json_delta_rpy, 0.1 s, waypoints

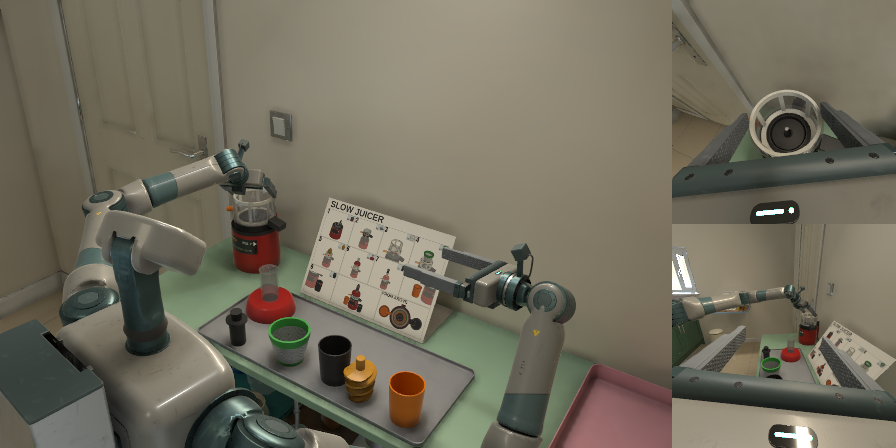R 616 -134 406, -3 100 -7, 99 2 -14, 128. L 793 651 256, 63 42 -65, 55 -83 0, 122. Camera -309 -742 1057, 65 61 -46, 69 -73 1

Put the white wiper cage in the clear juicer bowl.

{"right": {"position": {"x": 0.2, "y": -0.2, "z": -0.1}}, "left": {"position": {"x": -0.1, "y": 0.6, "z": -1.1}, "rotation": {"roll": 0.1, "pitch": 0.4, "yaw": -0.4}, "grip": 1.00}}
